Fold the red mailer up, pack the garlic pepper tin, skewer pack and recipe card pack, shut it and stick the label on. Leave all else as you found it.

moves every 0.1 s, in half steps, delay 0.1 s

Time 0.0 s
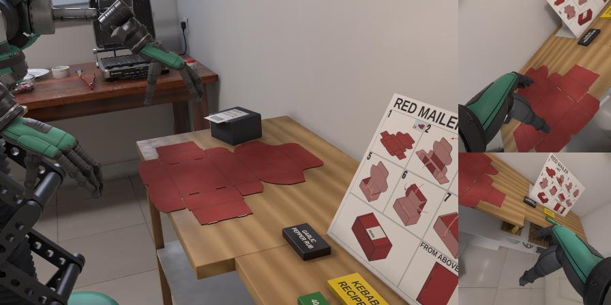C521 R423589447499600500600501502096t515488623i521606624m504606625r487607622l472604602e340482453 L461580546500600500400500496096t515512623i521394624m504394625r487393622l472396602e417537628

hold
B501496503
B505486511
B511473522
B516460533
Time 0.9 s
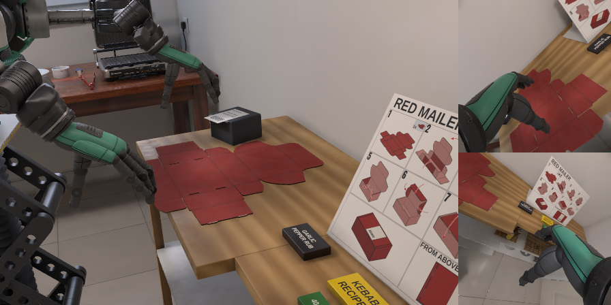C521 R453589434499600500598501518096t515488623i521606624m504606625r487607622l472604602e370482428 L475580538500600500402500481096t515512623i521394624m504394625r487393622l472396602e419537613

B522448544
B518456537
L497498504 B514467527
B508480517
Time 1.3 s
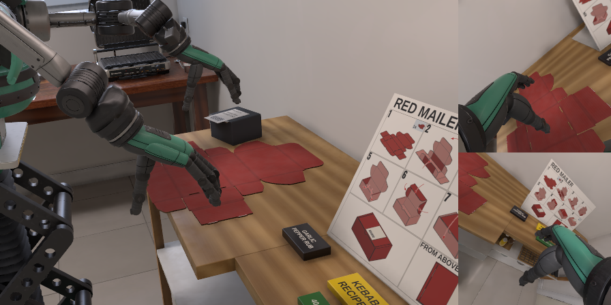C521 R475590429499600500596501529096t515488623i521606624m504606625r487607622l472604602e393482414 L486580535500600501405500470096t515512623i521394624m504394625r487393622l472396602e421537604

hold
hold
hold
hold
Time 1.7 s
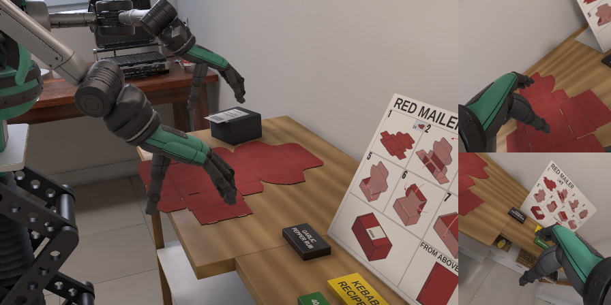C521 R476589430499600499595501530096t515488623i521606624m504606625r487607622l472604602e395482413 L486579536500600500405500469096t515512623i521394624m504394625r487393622l472396602e422537603

R503502496
hold
hold
hold
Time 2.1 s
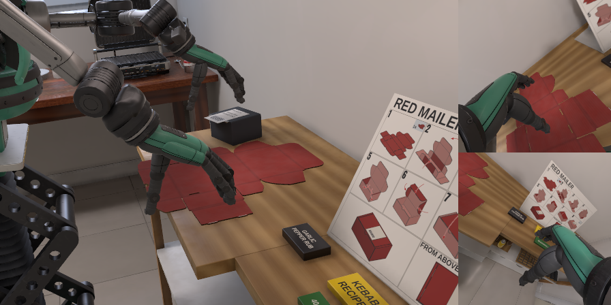C521 R477589429499600500595501530096t515488623i521606624m504606625r487607622l472604602e395482413 L487580535500600500405500469096t515512623i521394624m504394625r487393622l472396602e422537603

hold
hold
hold
R500492500e505486506 L500490500e498470501
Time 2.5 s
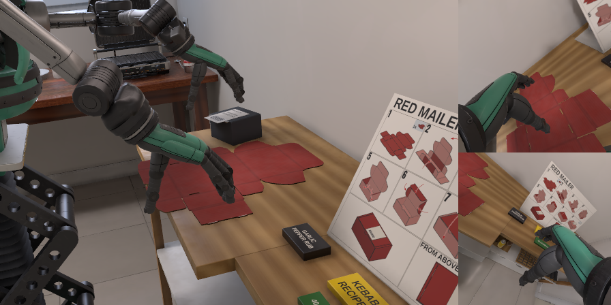C521 R477589430499600500595501530096t515488623i521606624m504606625r487607622l472604602e395482413 L486580535500600500405500469096t515512623i521394624m504394625r487393622l472396602e422537603

R500474500e510464511 L500474500e496432500
R498460501e511450513 L498458501e492408497
R497462499e513450509 L498462501e491416495
R498478501e516464510 L498478501e493438495
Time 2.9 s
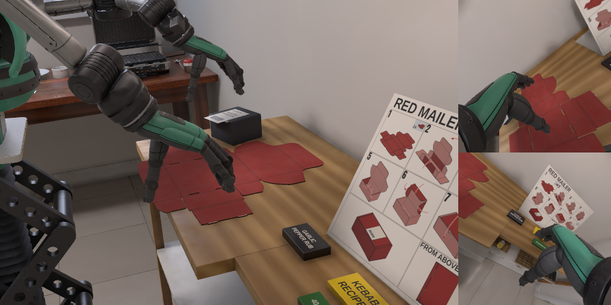C521 R476582430499600499595501530096t515488623i521606624m504606625r487607622l472604602e397473415 L486573535500600500405500469096t515512623i521394624m504394625r487393622l472396602e420522602

Re513480509 Le496464497
hold
hold
hold
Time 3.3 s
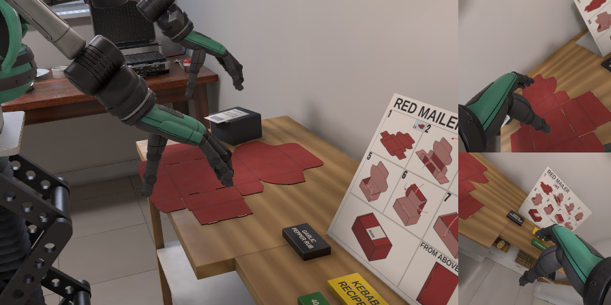C521 R477582430499600499595501530096t515488623i521606624m504606625r487607622l472604602e399471416 L487572535500600500405500469096t515512623i521394624m504394625r487393622l472396602e420517602

hold
hold
Li499500500m500513500r500505501
Li496500500m500539491r500528499l501515506
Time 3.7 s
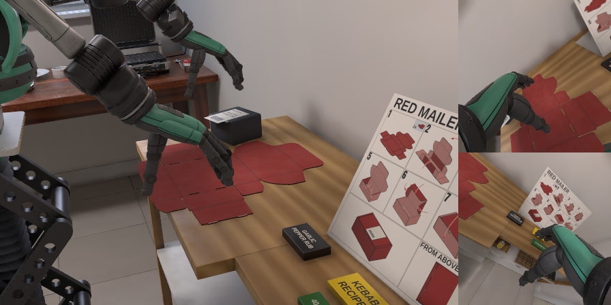C521 R477581430499600499596501530096t515488623i521606624m504606625r487607622l472604602e398471416 L486572535500600500405500469096t515512623i521394624m504396625r487394622l472396602e420517602

Li495500500m501557468r501560478l505546502
L500500500i495500500m502547454r502559452l507563478
Lm502524459r504535447l506548454
Ll503520458
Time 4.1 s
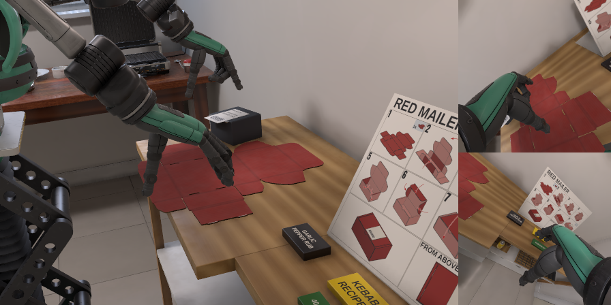C521 R477581430499600499596501530096t515488623i521606624m504606625r487607622l472604602e398471416 L486572535500600500405500469072t515512623i515395624m506456582r490460579l478460584e420517602

Ll501502479
Lm500500498l500499493
Lr500500499l500499497
L498502496498500501500l500499497
L494508492493500503500
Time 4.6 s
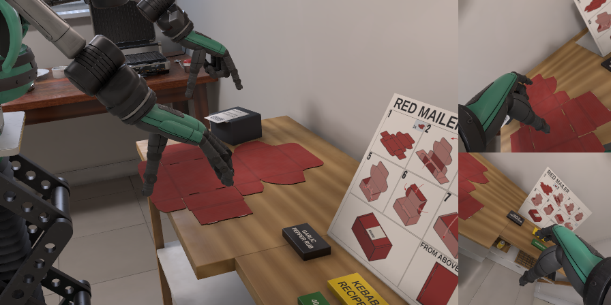C521 R477581430499600499596501530096t515488623i521606624m504606625r487607622l472604602e398471416 L486572535500600500405500469072t515512623i515395624m506457574r490460566l478461560e420517602

L488516484485498510500e499506503
L481522474476496514500l501500500e498510505
L474528464468494517500e497516508
R500500500 L467532454460492523500e496524511
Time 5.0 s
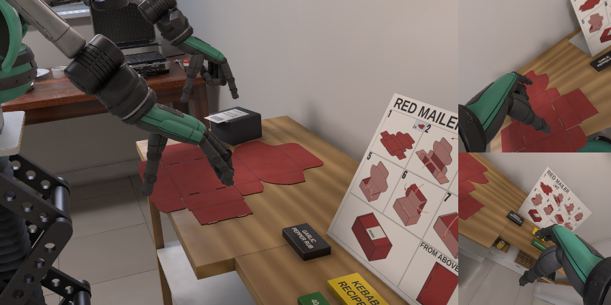C521 R477582430499600499596501530096t515488623i521606624m504606625r487607622l472604602e398471416 L482577529492598484406487468072t515512623i515395624m506457574r490460566l479461560e420520603

L460532444452490530500e496528511
L456526437443486534500e494532514
L452518428436480537500e492538515
L455506424430474544500e491542513
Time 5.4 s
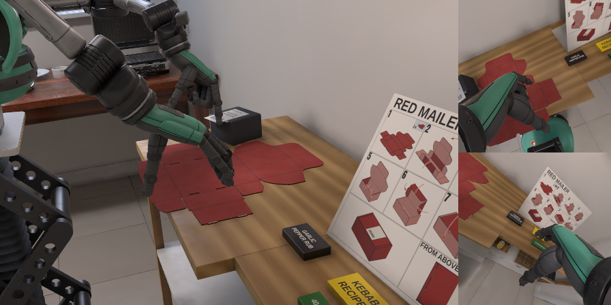C521 R477581430499600499596501530096t515488623i521606624m504606625r487607622l472604602e398471416 L473582515475581447416454470072t515512623i515395624m506457574r490460566l479461560e418526605

L457492423424468550500e487546515
L467476427420460556500e484548519
L482460435417452562500e480552518
L502452453416444569500e477556518
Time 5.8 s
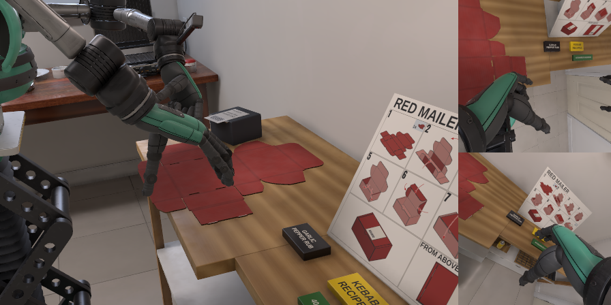C521 R477582430499600499596501530096t515488623i521606624m504606625r487607622l472604602e399471416 L466576498474529408448415488072t515512623i515395624m506457574r490460566l479461560e416536608

L525446473415438576500e474556519
L547452495415432583500e471558518
L570462522415426587500e468560516
L584472546415424592500e464558513
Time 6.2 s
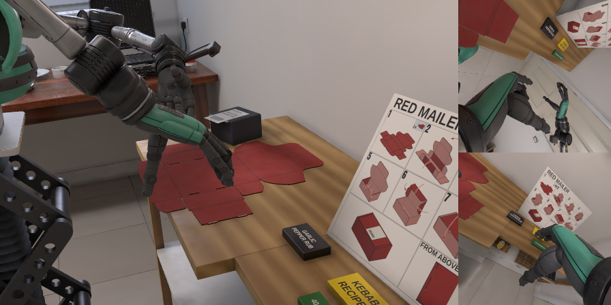C521 R477581430499600499596501530096t515488623i521606624m504606625r487607622l472604602e398471416 L477564496523468408497405532072t515512623i515395624m506457574r490460566l479461560e410547612

L591488565413424597500e464560508
L589500575412424600500
L581514581412426602500
L566528582410430603500e467560487
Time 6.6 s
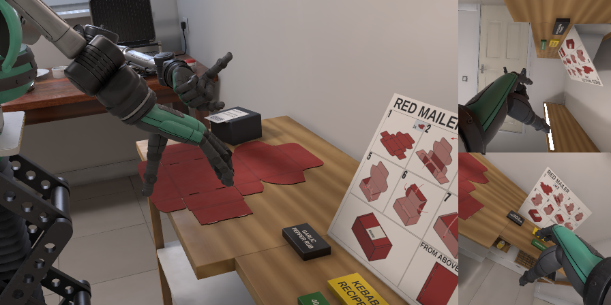C521 R477581430499600499596501530096t515488623i521606624m504606625r487607622l472604602e398471416 L497563512587466463517451585072t515512623i515395624m506457574r490460566l479461560e404558613

L546550578411434605500e465562483
L522576574415440605500e465560482
L501594571425444603500e464552484
L483602570440450597500e464542489
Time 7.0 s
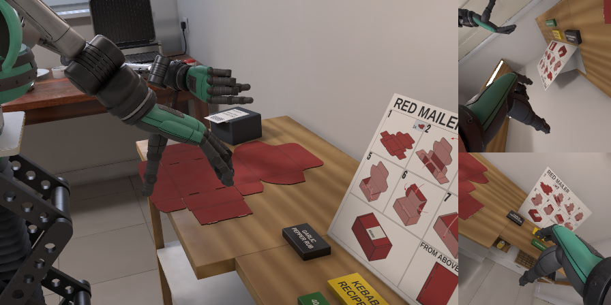C521 R477582430499600499596501530096t515488623i521606624m504606625r487607622l472604602e398471416 L503580530595531508487513598072t515512623i515395624m506457574r490460566l479461560e397569610

L469604575460458588500e465532497
L462602583477468577500e468522507
L455590586491480569500e472512516
L449576584496490562500e474504519
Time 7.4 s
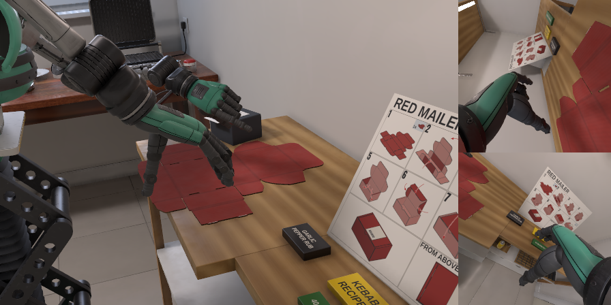C521 R477582430499600499596501530096t515488623i521606624m504606625r487607622l472604602e398471416 L494603547560579517455515588072t515512623i515395624m506457574r490460566l479461560e390574611

L444562578499498554500e475500521
L442546568498504547500e476498520
L441534557496508542500e480496518
L444522545493510537500e482496518
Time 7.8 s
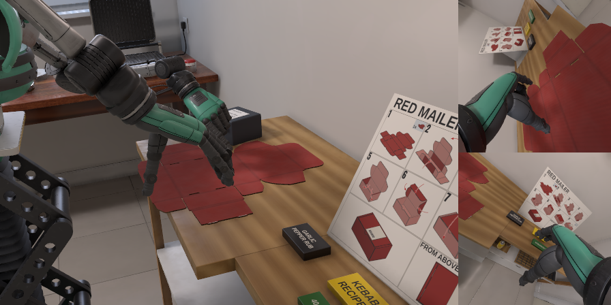C521 R477581430499600499596501530096t515488623i521606624m504606625r487607622l472604602e399471416 L481614561529595514453501589072t515512623i515395624m506457574r490460566l479461560e385574615

L448514536491512531500e485496516
L454508529491512527500e486498513
L460502523491512522500e489496510
L468498517493510517500e491496509
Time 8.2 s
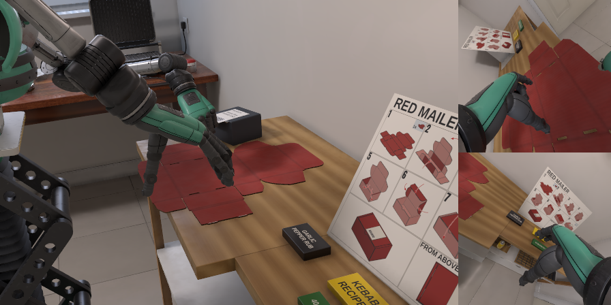C521 R477581430499600499596501530096t515488623i521606624m504606625r487607622l472604602e398471416 L470616567511599506461499592072t515512623i515395624m506457574r490460566l479461560e381573618

L476498514493508512500e492498506
L484498508495506507500
L491498504
L496498502499500503500
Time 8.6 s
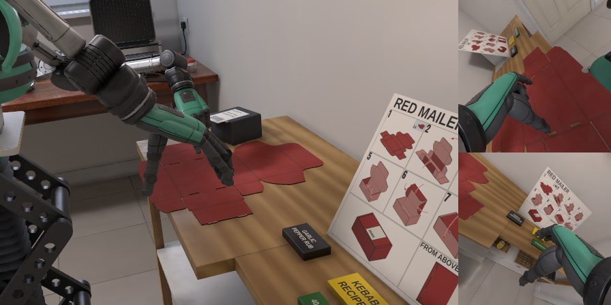C521 R477581430499600499596501530096t515488623i521606624m504606625r487607622l472604602e398471416 L466616569506600502465500594072t515512623i515395624m506457574r490460566l479461560e380573619

hold
hold
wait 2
Ri499500500m500495500r500499500
Ri497500500m500471496r500482501l500495503
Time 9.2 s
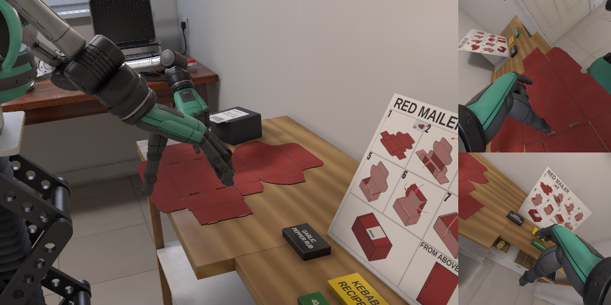C521 R477581430499600499596501530096t515488623i521606624m504605625r487606622l472604602e398471416 L466616569505600502465500594072t515512623i515395624m506457574r490460566l479461560e380573619

Ri495500500m501446477r501452490l503467506
Ri495500500m502447460r502437461l507440489
Rm502468455r502455449l507442460
Rr501481459l502469454
